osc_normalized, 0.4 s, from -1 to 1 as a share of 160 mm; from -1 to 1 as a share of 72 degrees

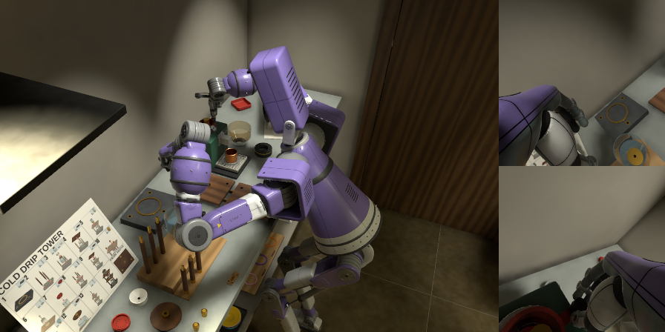R 582 -332 215, 1 1 -100, 47 -88 0, 13, tips 14 32 124, 24 61 125, 6 60 125, -10 42 56. L 418 251 384, 0 0 -100, -99 15 0, 43, tips 15 -18 124, 24 -75 126, 6 -76 125, -10 -40 66. Base. Camera -230 1179 1313, 30 -71 -64, -92 -39 1

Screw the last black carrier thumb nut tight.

[0.002, -0.007, 0.000, 0.003, 0.001, -0.257, 0.71, -0.022, -0.111, 0.033, 0.008, 0.059, 0.016, 0.001, 0.054, 0.019, 0.000, 0.000, 0.000, 0.000, 0.000, 0.000, 0.000, 0.000, 0.000, 0.12, 0.000, 0.000, 0.000, 0.000, 0.000, 0.000, 0.000, 0.000, 0.000, 0.000, 0.000, 0.000, 0.000, 0.000, 0.000]
